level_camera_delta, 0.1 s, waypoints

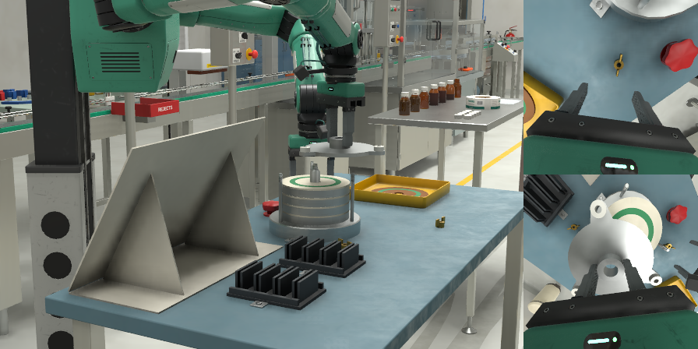R 164 270 1685, 0 100 0, -50 0 87, 44. L 120 421 1928, 0 100 0, -100 0 -7, 77. Base. Camera 477, 0 20 98, 100 0 0

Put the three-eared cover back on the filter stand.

R470508518500500500490 L500500500 B501501500
